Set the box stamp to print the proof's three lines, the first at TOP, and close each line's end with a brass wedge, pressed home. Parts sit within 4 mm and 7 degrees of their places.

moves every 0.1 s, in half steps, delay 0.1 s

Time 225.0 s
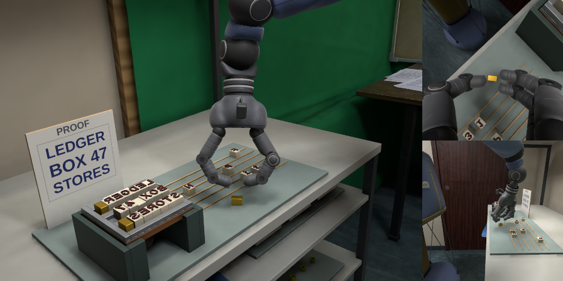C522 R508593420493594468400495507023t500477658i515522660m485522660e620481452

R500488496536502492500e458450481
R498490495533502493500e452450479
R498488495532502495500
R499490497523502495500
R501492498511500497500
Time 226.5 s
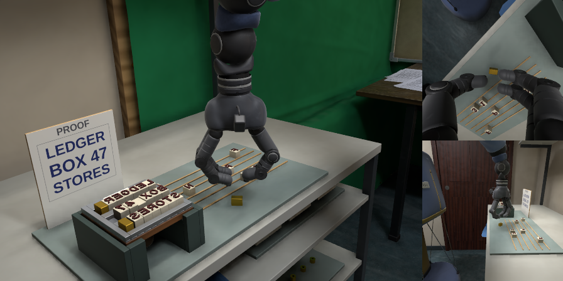C522 R508591420499600499400499500018t500479658i515520660m485520660e608469447

R499502497500464500500t500501500m500499500e496498498
R497502496502464501500t500502500m500499500
R497502496502464501500t500501499i500498499m500499499
R499502497500464500500t500499500i500500501m500500501
R499502497500464500500t500501500i500499500m500498500
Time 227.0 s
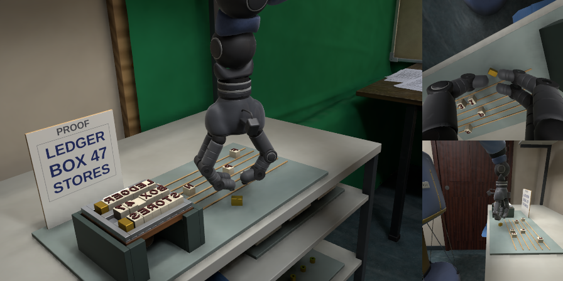C522 R508592420499600500406499467014t500481658i515517660m485518660e607468446

R499502497500464500500t500500501m500500501e496496498
R499502497500464500500
R499500497500464500500
R500502496500464500500
R499502497500464500500
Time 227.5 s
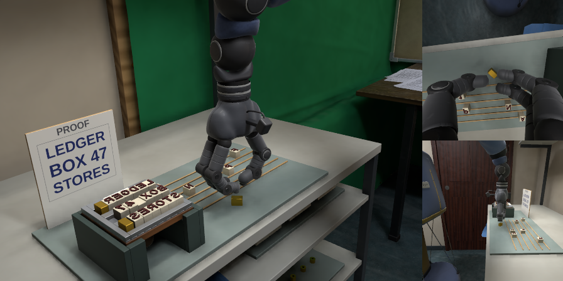C522 R508593420499600499422499438014t500481659i515517660m485517661e607467446

R499502497502464501500m500500499e497494496
R499500497502464501500
R499500497501464498500
R499502497501464498500
R499502497500464500500
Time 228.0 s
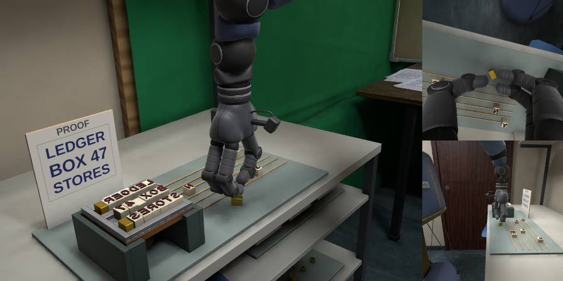C522 R508594420499600500447499415014t500481659i515517660m485517660e605465445

R499502497500466500500
R499502497500466500500e498498499
R499502497500466500500
R499504497500468500500
R499508497502472501500
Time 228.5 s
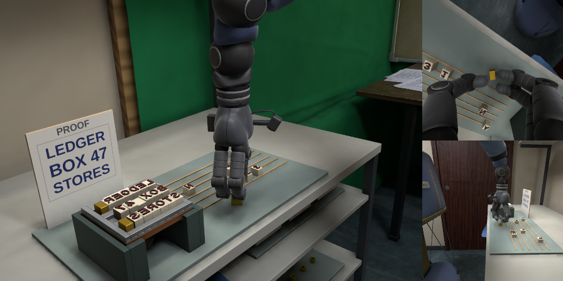C522 R508596420499600500477499403014t500481659i515517660m485517660e604465444

R499514497502482501500
R501516498
R501510498
hold
R500498496
